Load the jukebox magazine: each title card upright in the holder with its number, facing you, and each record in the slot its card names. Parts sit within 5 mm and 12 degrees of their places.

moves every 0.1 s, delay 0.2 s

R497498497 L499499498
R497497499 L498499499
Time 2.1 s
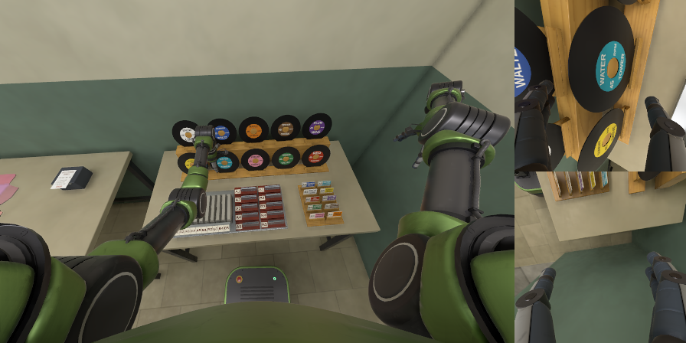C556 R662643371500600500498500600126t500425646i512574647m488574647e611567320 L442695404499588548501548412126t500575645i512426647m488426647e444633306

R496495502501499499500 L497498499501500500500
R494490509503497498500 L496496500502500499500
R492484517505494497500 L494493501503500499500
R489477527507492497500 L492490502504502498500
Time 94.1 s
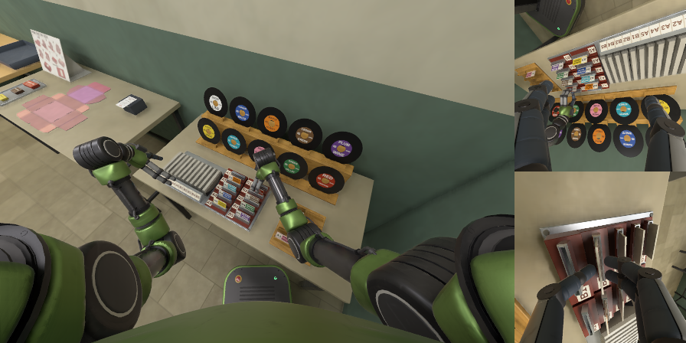C556 R501698355473591469454460421012t500485645i512514646m488514647e541650279 L408641348542589517442512581126t500575645i512426647m488426647e427651272

R512479495
R520479482502500499500
R527484467503500498500
R532493452504499498500
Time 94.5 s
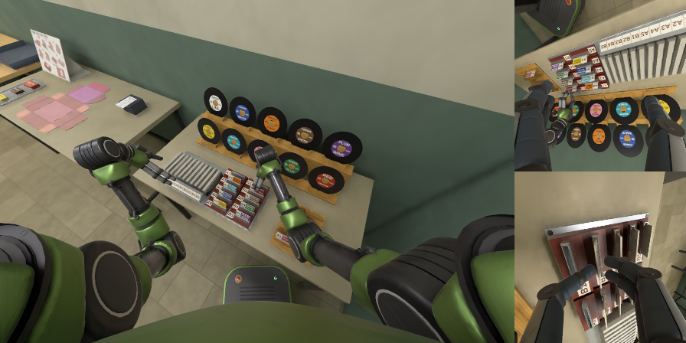C556 R503693356473591469454460421012t500485645i512514646m488514647e542650279 L409641348542589517442512581126t500575645i512426647m488426647e427651272

R533501443505499498500
R532509438505499498500
R531513436505500497500
R530515436504499497500
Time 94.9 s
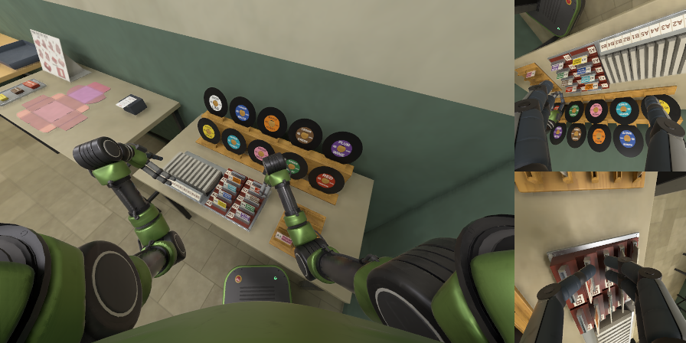C556 R512690342475593473454464419012t500485645i512514646m488514647e548655265 L408641348542589517442512581126t500575645i512426647m488426647e427651272

R530515437504499497500
R530514438504499498500
R530513440503500498500
R527513446502500499500
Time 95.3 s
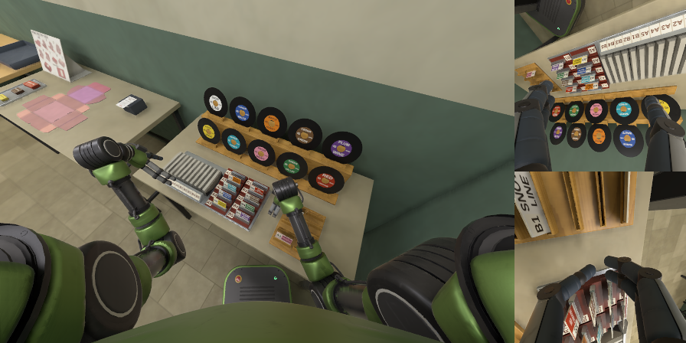C556 R524695319479595479454471416012t500485645i512514646m488514647e560657235 L408641348542589517442512581126t500575645i512426647m488426647e427651273

R521514455502500499500
R513516468
R505517480
R500516489
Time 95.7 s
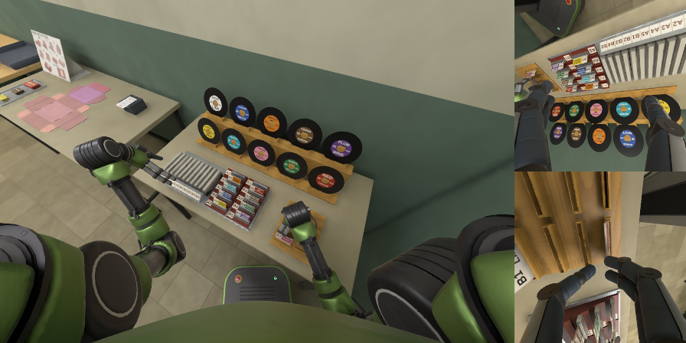C556 R532700302480596482453475415012t500485645i512514646m488514647e568652216 L408641348542589517442512581126t500575645i512426647m488426647e427651273

R498513494
R499508496
hold
hold
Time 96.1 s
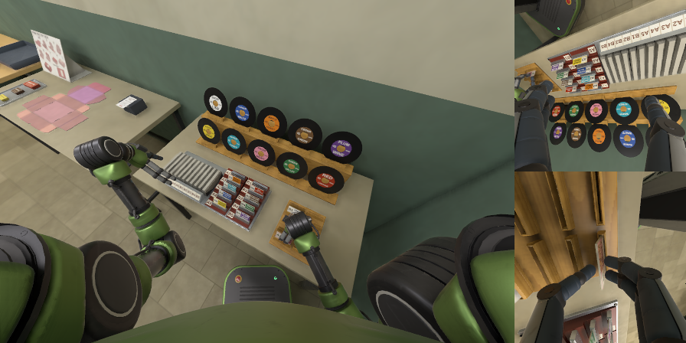C556 R532705298480597483453475415012t500485645i512514646m488514647e570651214 L408641348542589517442512581126t500575645i512426647m488426647e427651273

hold
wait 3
R500500500
hold
hold
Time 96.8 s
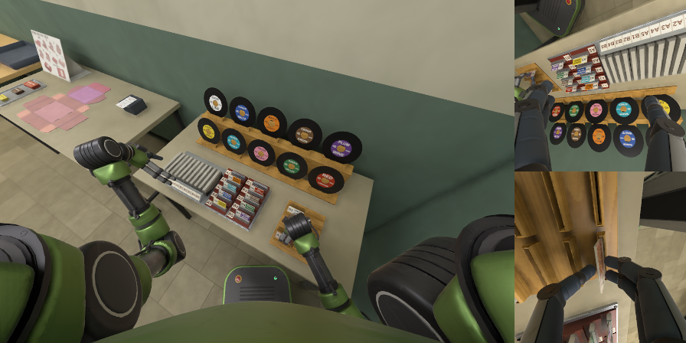C556 R532706298480596483453475415012t500485645i512514646m488514647e570651213 L408641348542589517442512581126t500575645i512426647m488426647e427651273

R500500499
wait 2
Rt500504500i500495500m500494500
hold
Rt500504500m500494499
R501499499t500505500i500495500m500494499
Ri500495500m500499499
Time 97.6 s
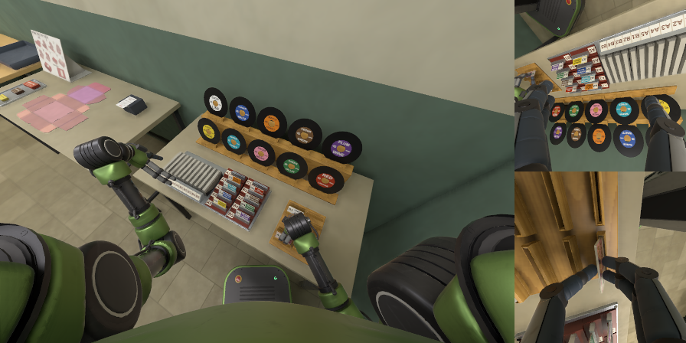C556 R532706298480596483453475415004t500489645i512510646m488509647e570651214 L408641348542589517442512581126t500575645i512426647m488426647e427651273

Rt500499500i500495500
Rt500503499i500498499m500497499
Rt500506497i500496497m500494498
R501499499t500507497
R501495501t500507497i500495498
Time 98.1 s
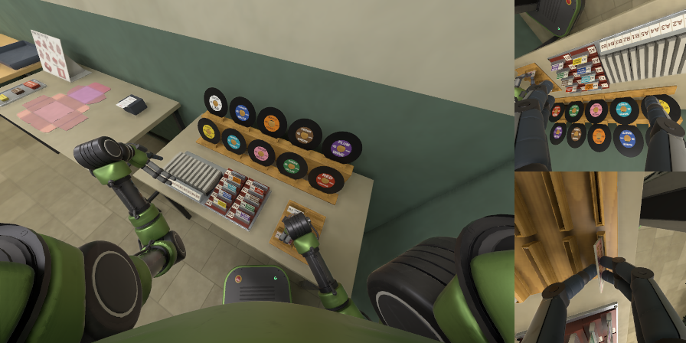C556 R532706298480596483453475415001t500489646i512508647m488508646e570651214 L408641348542589517442512581126t500575645i512426647m488426647e427651273

R502490502
R503483505m500494498
R503478508
R500474515
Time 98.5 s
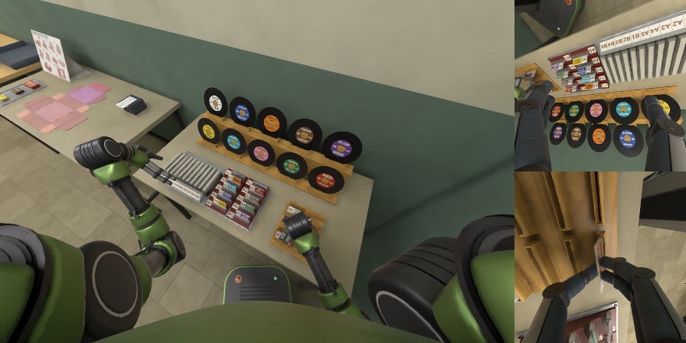C556 R532704298480596483453475415000t500491645i512508647m488507646e569651214 L408641348542589517442512581126t500575645i512426647m488426647e427651273

R494472524
R485473536
R477475546
R471479552499499500500
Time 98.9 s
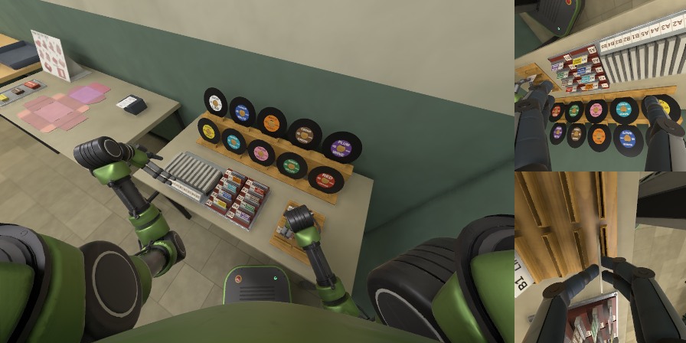C556 R532696303480596483453475415000t500491645i512508647m488507647e566653219 L408641348542589517442512581126t500575645i512426647m488426647e427651273

R468482555498499501500
R467484556497500502500
R466485556497500502500
R466486556497500502500
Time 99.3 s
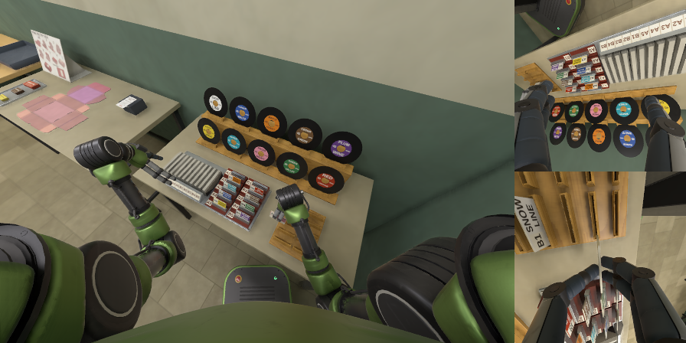C556 R522688322480596481454474415000t500491645i512508647m488507647e556658245 L408641348542589517442512581126t500575645i512426647m488426647e427651273

R465487556497499502500
R465489556496499503500
R464491557496500503500
R464494557496500503500
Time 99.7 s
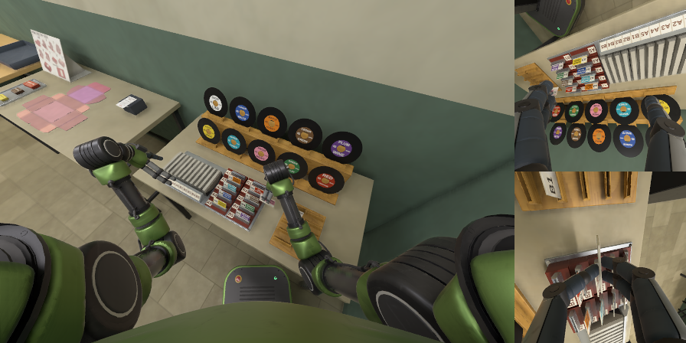C556 R510684341478595477455469416000t500491645i512508647m488507647e546654267 L408641348542589517442512581126t500575645i512426647m488426647e427651273

R464496556497500503500
R464500555497499503500
R463503555497500503500
R463507554497500503500
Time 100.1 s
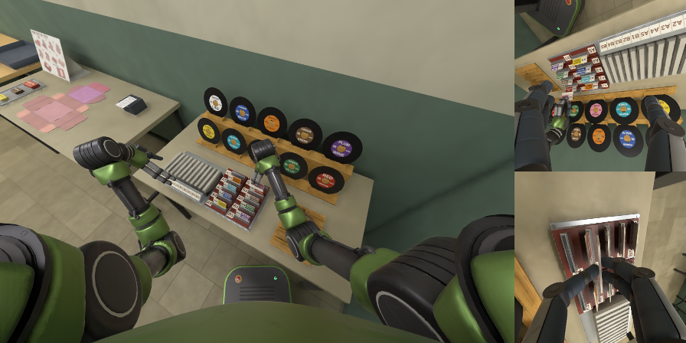C556 R498682360475593471456463418000t500491645i512508647m488507647e537645288 L409641348542589517442512581126t500575645i512426647m488426647e427651272

R464510551497500502500
R468513544498500502500
R475514535
R484513523
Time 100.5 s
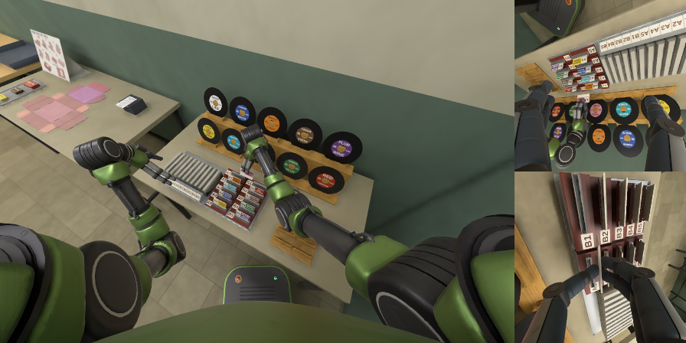C556 R485685379473590467458458420000t500491645i512508647m488507647e528628306 L409641347542589517442512581126t500575645i512426647m488426647e427651272

R491511512
R497507504
Rt500505498i500494497
hold
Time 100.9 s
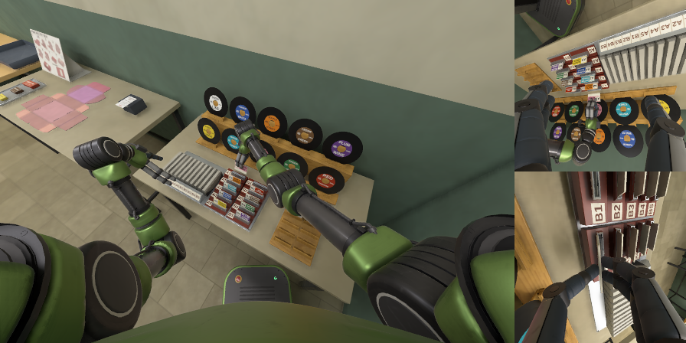C556 R479689387472590466458457420000t500491645i512508647m488507647e524618314 L409641347542589517442512581126t500575645i512426647m488426647e428651272

hold
hold
hold
hold
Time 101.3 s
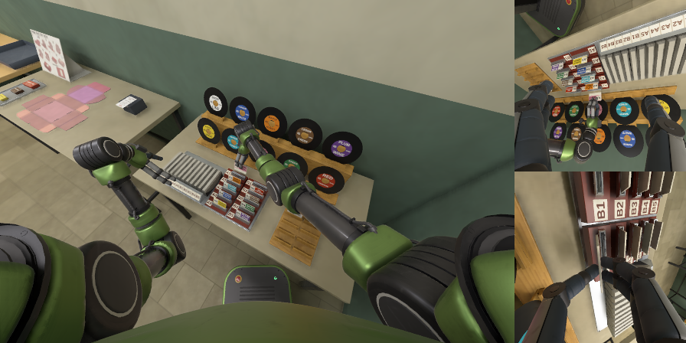C556 R479690387472590467458457420000t500491645i512507646m488507647e523618314 L409641347542589517442512581126t500575645i512426647m488426647e427651272

R502498498
hold
hold
R502499498
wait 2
R501499497
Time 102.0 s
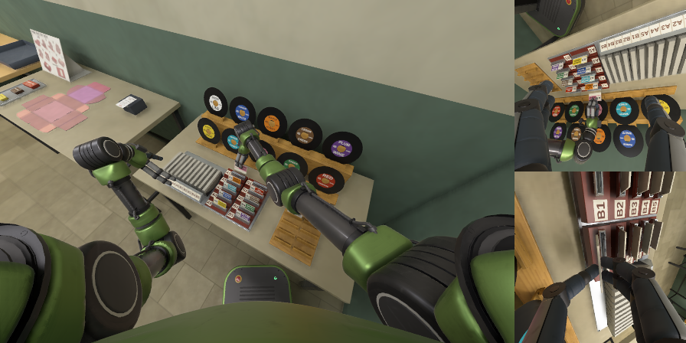C556 R479690387472590467458457420000t500491645i512507646m488507647e524618314 L409641347542589517442512581126t500575645i512426647m488426647e427651272

R500499496
R498499494501500500500
R497499493
R497499492502500499500
R497500492
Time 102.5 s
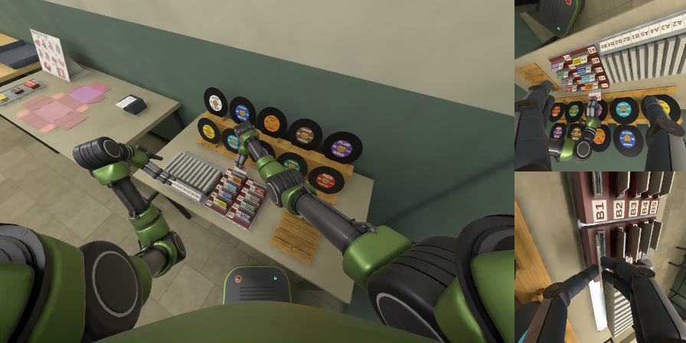C556 R478690386472590467458458420000t500491645i512507646m488507647e524620312 L409641347542589517442512581126t500575645i512426647m488426647e427651272

R498502493
R499504495
R499505497
R500506497i500495498m500493497
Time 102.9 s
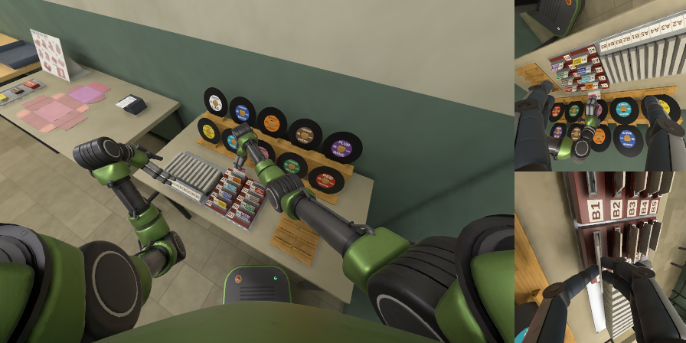C556 R477690384473591468458459419000t500491645i512507646m488507647e523622310 L409641347542589517442512581126t500575645i512426647m488426647e427651272

R500505497
R500505496
R500506496
R500506496
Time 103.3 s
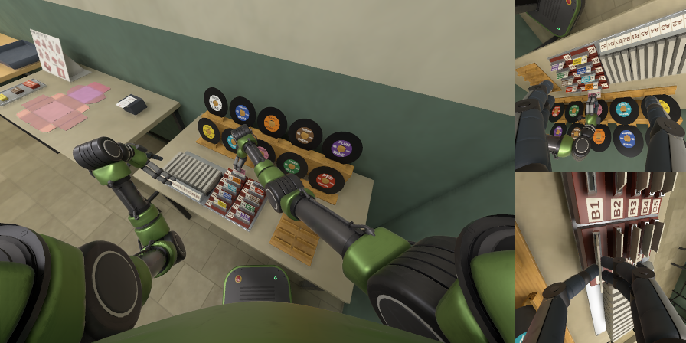C556 R477693383473591468458459419000t500491645i512507646m488507647e523622310 L409641347542589517442512581126t500575645i512426647m488426647e427651272

R500506496
hold
hold
hold
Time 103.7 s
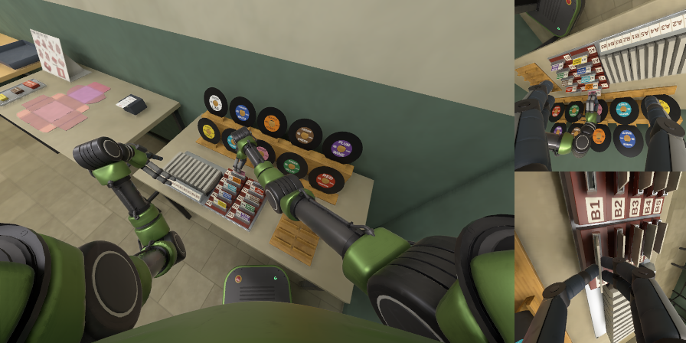C556 R476695383473591468458459419000t500491645i512507646m488507647e523622310 L409641347542589517442512581126t500575645i512426647m488426647e427651272

Rt500503499i500496499m500495498
Rt500501500i500499500m500498500
Rt500499500i500501500m500501500
Rt500498500i500502500m500502500
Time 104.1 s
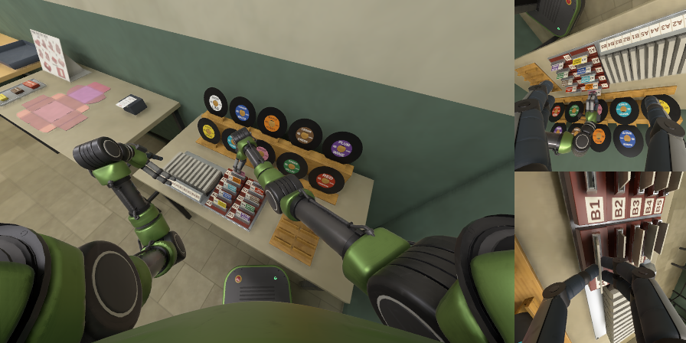C556 R476695382473591468458459419000t500491645i512508647m488507646e523622310 L409641347542589517442512581126t500575645i512426647m488426647e427651272

Rt500497500i500503500m500504500
Rt500496500i500504500m500504500
R501499499m500505500
Ri500503500
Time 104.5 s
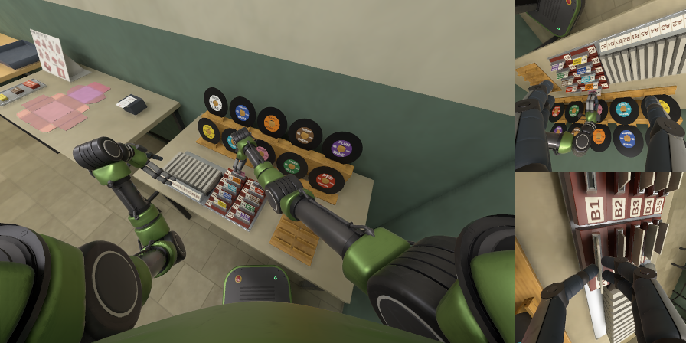C556 R476695382473591468458459419006t500488645i512511647m488510647e523622310 L409641347542589517442512581126t500575645i512426647m488426647e427651272

Rt500499500
Rt500499500
R501498499
R502494500
R504489501
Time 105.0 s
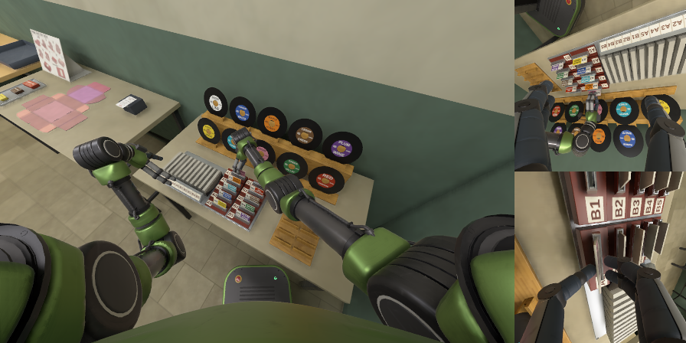C556 R476695383473591468458459419011t500485645i512514647m488514647e523622310 L409641347542589517442512581126t500575645i512426647m488426647e427651272

R509484501
R515481498501500500500
R527483489
R538486480502500499500
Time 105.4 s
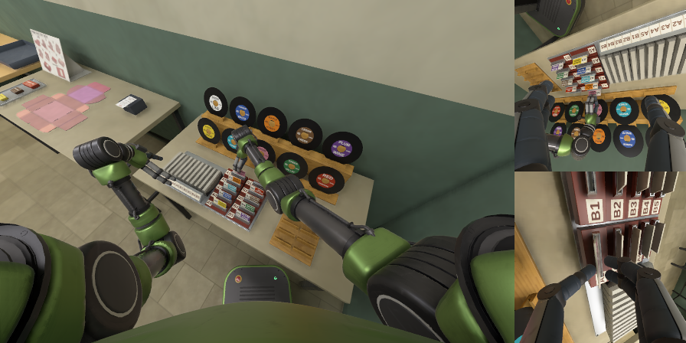C556 R478692383473591468458459419012t500485645i512514647m488514647e523623310 L409641347542589517442512581126t500575645i512426647m488426647e428651272

R549493469502501499500
R555498463503501498500
R559503459503500498500
R559506457503500498500
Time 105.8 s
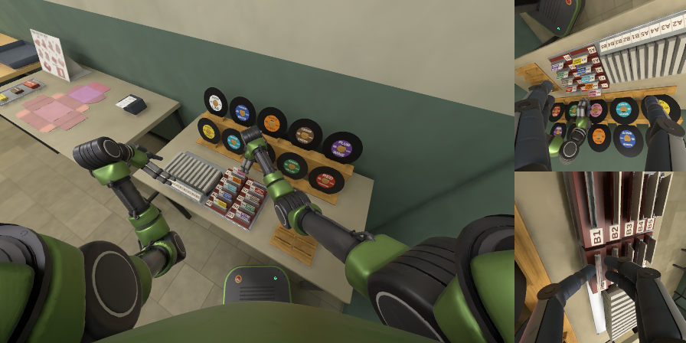C556 R492688375474592472456462418012t500485645i512514647m488514647e534638297 L409641347542589517442512581126t500575645i512426647m488426647e427651272

R558509456503500498500
R558510456503500498500
R557511456503500497500
R557511456503500497500
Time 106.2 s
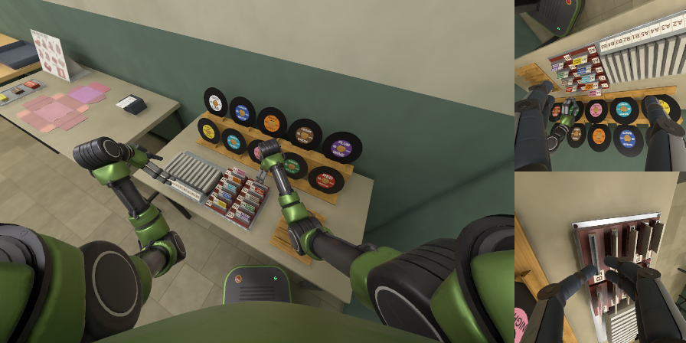C556 R509690363475594475456466417012t500485645i512514647m488514647e542648284 L408641348542589517442512581126t500575645i512426647m488426647e427651272

R557511456503500497500
R557511456503500498500
R556512456503500498500
R554512457503501498500
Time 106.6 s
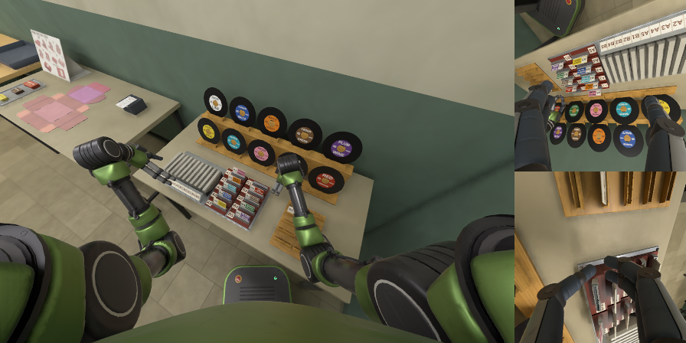C556 R529694349478595479454471416012t500485645i512514647m488514647e551655266 L408641348542589517442512581126t500575645i512426647m488426647e427651272

R546513461
R537514467
R523516476
R511517483
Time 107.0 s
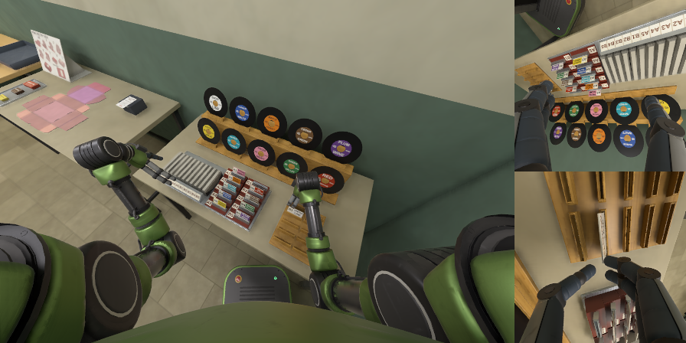C556 R547699334480596482453475415012t500485645i512514647m488514647e556658244 L408641348542589517442512581126t500575645i512426647m488426647e427651273

R503516490
R499514493
hold
R499504497
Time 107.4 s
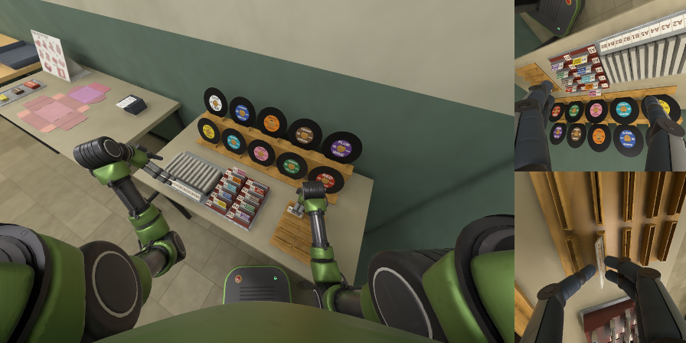C556 R550704330480596482453475415012t500485645i512514647m488514647e556657239 L408641348542589517442512581126t500575645i512426647m488426647e427651273

hold
hold
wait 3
R500500500
hold
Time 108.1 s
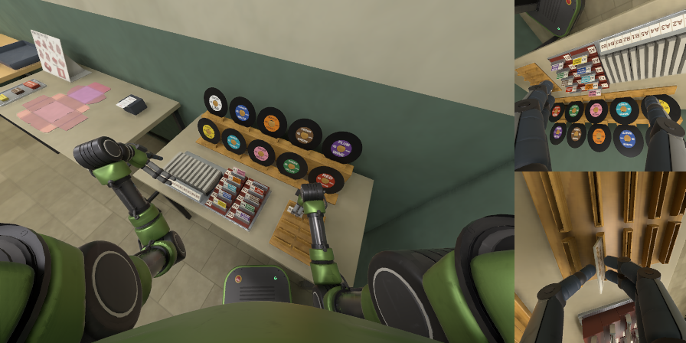C556 R550706329480596482453475415012t500485645i512514647m488514647e556657238 L408641348542589517442512581126t500575645i512426647m488426647e427651273

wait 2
Rt500504500i500495500m500495500
Ri500494500
R501499500t500505500i500494500m500494500
Rt500505500i500494499m500494499
R501498500t500505500i500495499
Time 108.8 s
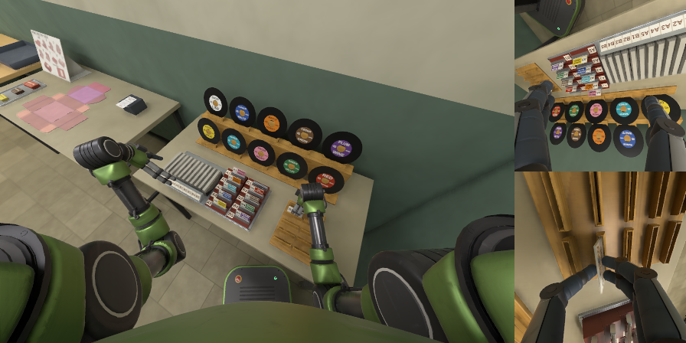C556 R550706329480596482453475415003t500489645i512509647m488509647e556657238 L408641348542589517442512581126t500575645i512426647m488426647e427651273

R501495500t500502499i500497499m500498499
R502490502t500504497i500495497m500496498
R503484504t500506497i500494497m500495498
R503478507m500495498
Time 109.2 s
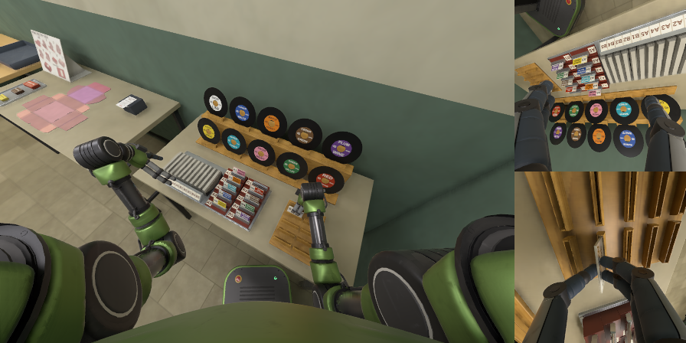C556 R550704330480596482453475415000t500490645i512508647m488508647e556657239 L408641348542589517442512581126t500575645i512426647m488426647e427651273

R499474513
R492472520499499500500i500494498m500495498
R479473529497499502500
R467476536495499503500
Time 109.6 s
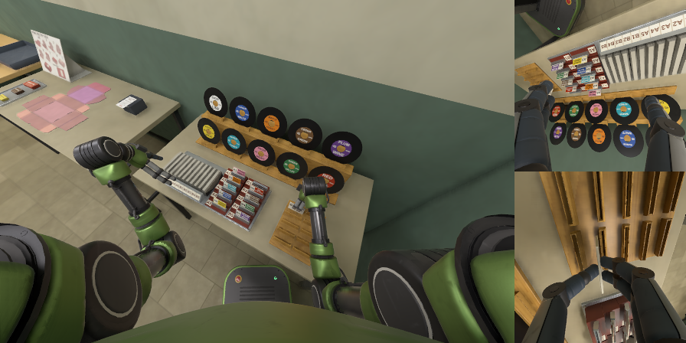C556 R549697334480596482453474415000t500491645i512507647m488507647e556658245 L408641348542589517442512581126t500575645i512426647m488426647e427651273

R457480540493499504500
R451484541492499505500
R449488541492499505500
R448492542493499505500
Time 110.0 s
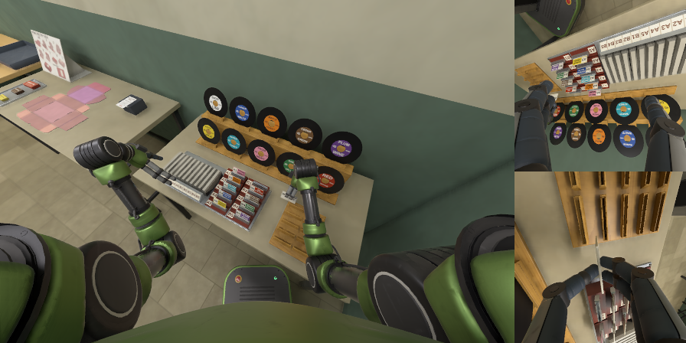C556 R537690347477594475456467417000t500491645i512507647m488507647e553656264 L408641348542589517442512581126t500575645i512426647m488426647e427651273

R450495542494499504500
R452497542496500503500
R458500537
R466503531
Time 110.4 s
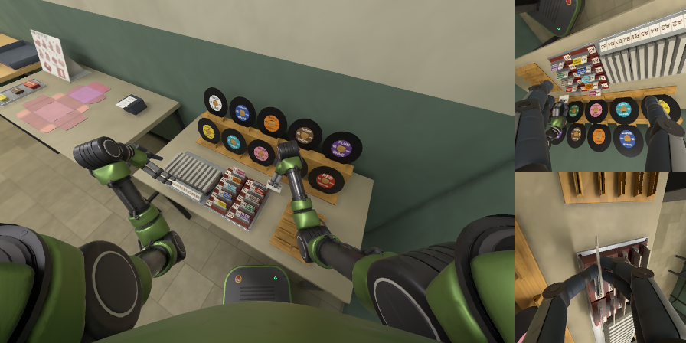C556 R521688359473591467458459419000t500491645i512507647m488507647e549651278 L408641348542589517442512581126t500575645i512426647m488426647e427651272

R478506521
R487506513
R495505505
hold
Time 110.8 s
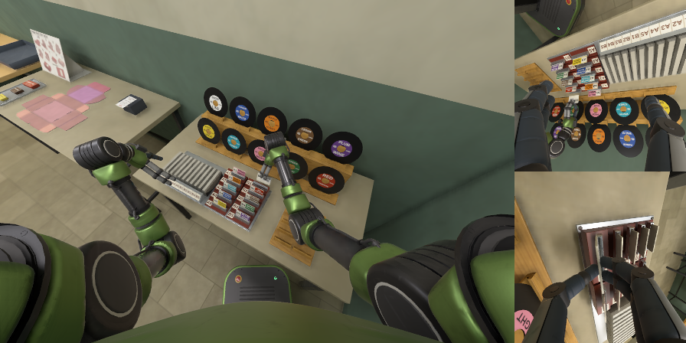C556 R510689369472590466458457420000t500491645i512507647m488507647e543644291 L409641347542589517442512581126t500575645i512426647m488426647e427651272

hold
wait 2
R500499498
R499499496501501499500
R498499494
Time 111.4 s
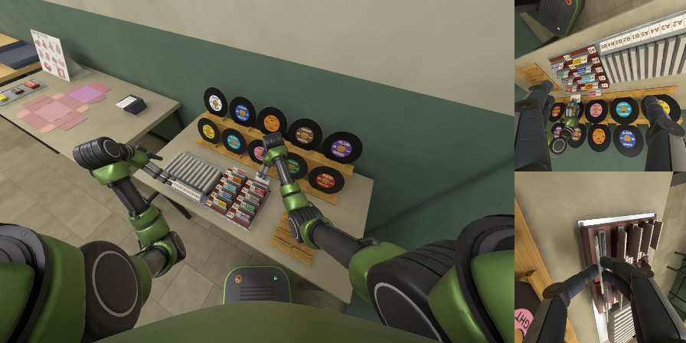C556 R509690370472590467458457420000t500491645i512507647m488507647e542643292 L408641348542589517442512581126t500575645i512426647m488426647e427651272

R497500493502502498500
R497500493
R498502494501502499500
R499504495
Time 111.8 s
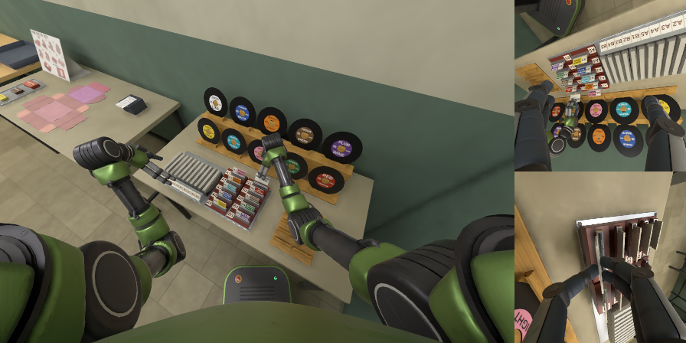C556 R508690369473591469456459420000t500491645i512507647m488507647e541644290 L408641347542589517442512581126t500575645i512426647m488426647e427651272

R500506496
R500506497
R500506497
R499506496
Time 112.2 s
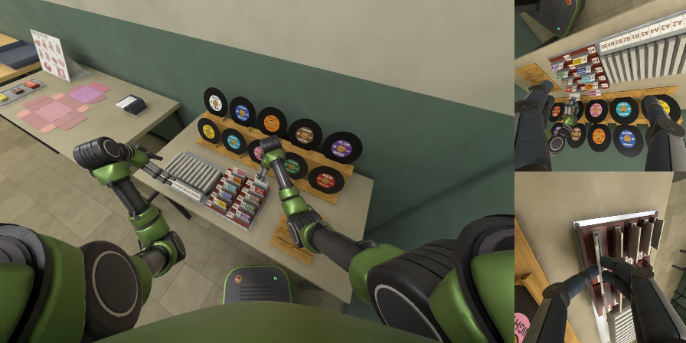C556 R507692367473591469455460420000t500491645i512507647m488507647e541645289 L408641348542589517442512581126t500575645i512426647m488426647e427651272

R499506496
R499506496
R500506497
R500505497
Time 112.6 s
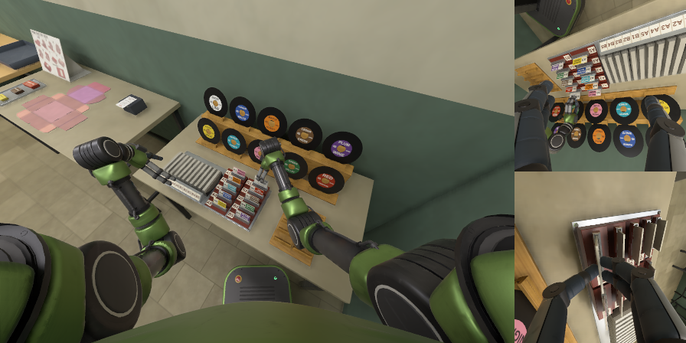C556 R507694367473591469455460420000t500491645i512507647m488507647e541646288 L408641348542589517442512581126t500575645i512426647m488426647e427651272

hold
hold
hold
Rt500503499i500497499m500497499 L503500501t500493500i500507500m500507500
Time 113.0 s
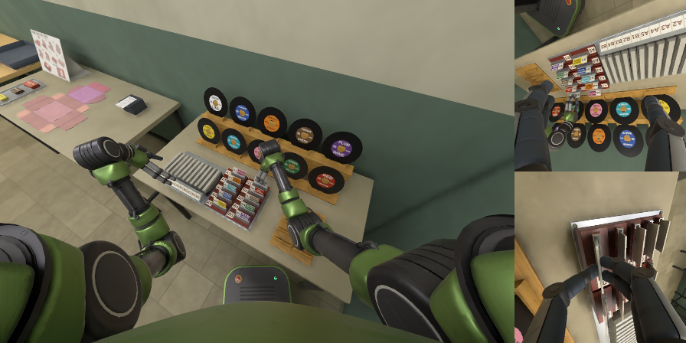C556 R507696366473591469455460420000t500491645i512507647m488507647e541646287 L408641348542589517442512581126t500575645i512426647m488426647e427651272

Rt500501500i500499500m500499500 L505501503500501500500t500488500i500512500m500512500
Rt500499500i500501500m500501500 L507502505500502500500t500488500i500511500m500511500
Rt500497500i500503500m500503500 L508502505t500489500i500511500m500511500
Rt500496500i500504500m500504500 L508502505500502500500t500489500i500511500m500511500
Rt500496500i500504500m500504500 L508502505t500489500i500511500m500511500
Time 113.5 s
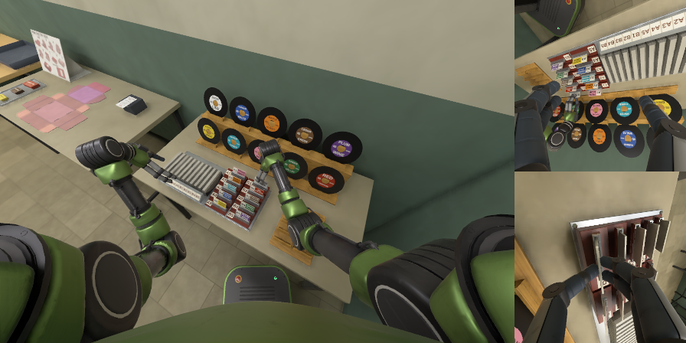C556 R507695366473591469455460420001t500490645i512508647m488509647e541646287 L410642349542589516443512581108t500563646i512438647m488438647e428651273

Ri500504500m500504500 L508501505499502500500t500489500i500511500m500511500
R501498499 L508501505t500489500i500511500m500511500
R502494501t500499500 L507501505500502500500t500489500i500511500m500511500
R503489502 L507502505500502500500t500489500i500511500m500511500
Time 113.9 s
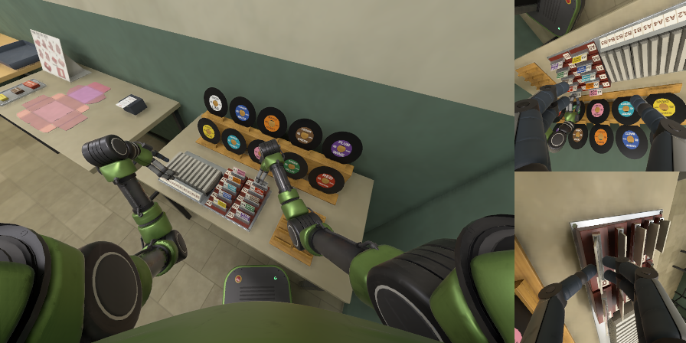C556 R507696366473591469455460420009t500486645i512512647m488512647e542646287 L412643351542589515445512582084t500551646i512450647m488450647e428651273

R506479501501498500500 L508502505500502500500t500489500i500512500m500512500
R508470497502495501500 L508502505500502500500t500488500i500512500m500512500
R512462486504490503500 L508501505500502500500t500488500i500512500m500512500
R515459473505485505500 L507501505t500487500i500513500m500513500
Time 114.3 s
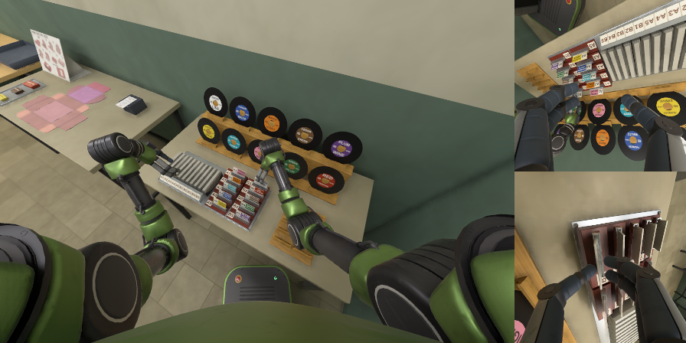C556 R508691367473591470456460420011t500485645i512514647m488514647e542646288 L415644353543589513447513584054t500536646i512465647m488465647e429650275

R517459460506481507500 L508501505500502500500t500487500i500513500m500513500
R517462451507479507500 L508502505
R517466447508478507500 L508502505500502500500t500492497i500506498m500506498
R516470447508478507500 L507502505t500496499i500504499m500504499
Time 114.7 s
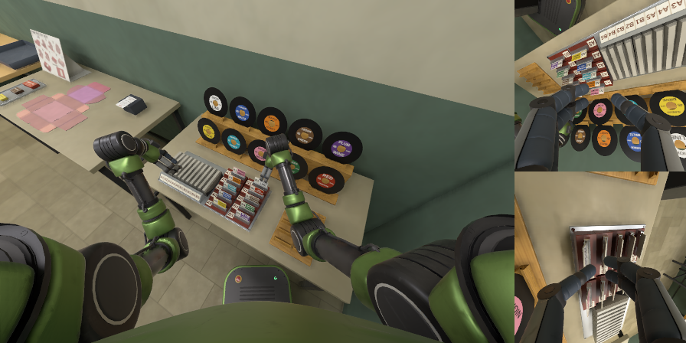C556 R512678358473592471473464411011t500485645i512514647m488514647e546651278 L417645355543589512449513585024t500521646i512480647m488480647e430650275

R514473451508479507500 L507501505500502500500t500494498i500505499m500505499
R512477457507481506500 L507501506t500487495i500510497m500510497
R509481468505486504500 L507502506499502500500t500500501i500501501m500501501
R507486479503491503500 L507502505t500498500i500503500m500503500
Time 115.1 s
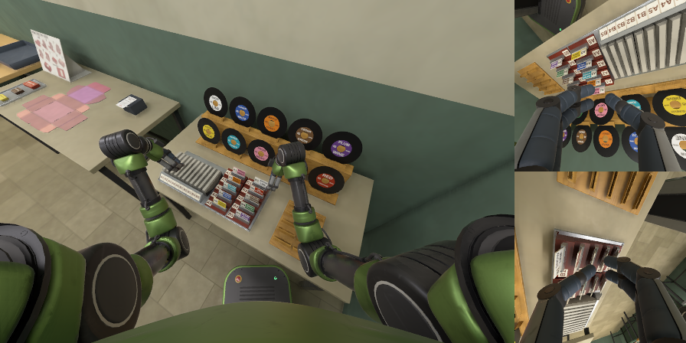C556 R517668341473593474498472404011t500485645i512514647m488514647e551655265 L419645357544589511450513586010t500513644i512486646m488486646e430650277

L505501503t500507503i500497502m500497502
R502496495500498501500 Li500498501m500498501
hold
hold
